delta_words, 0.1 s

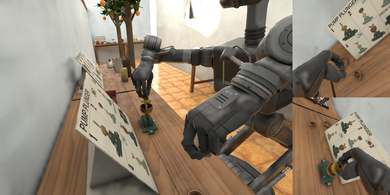R -15 255 577, 0 100 0, -48 0 -87, 13, tips 15 31 124, 24 59 126, 6 60 125, -10 42 56, -22 42 51. L 104 229 228, 0 100 1, 98 0 18, 15, tips 15 -30 125, 23 -60 125, 6 -60 125, -10 -43 56, -22 -42 51. Base. Camera 416, -2 42 91, 100 5 0

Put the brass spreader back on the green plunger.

R down 20 near 1 close 13t502517495i498490497m500492497r499500501l500500500 L right 0 close 14t502487497i499509497m500503499r500501500l500500500
